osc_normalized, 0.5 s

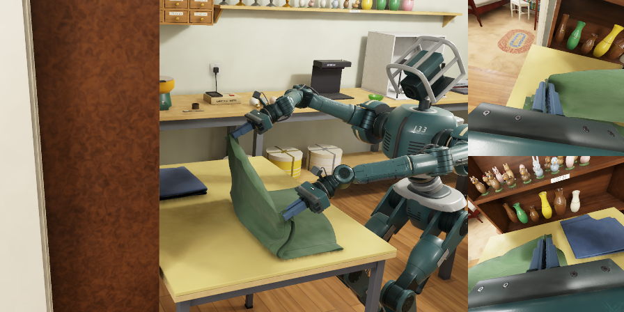R 718 -260 1061, 88 -18 -44, -21 -98 -1, 4. L 797 114 925, 86 -19 -47, -22 -98 -1, 5. Base. Camera 1738 1118 1554, -56 -76 -32, -81 58 5

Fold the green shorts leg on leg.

[0.000, 0.000, 0.000, 0.000, 0.000, 0.000, 0.91, 0.000, 0.000, 0.000, 0.000, 0.000, 0.000, 1.00, 0.012, -0.003, 0.000]
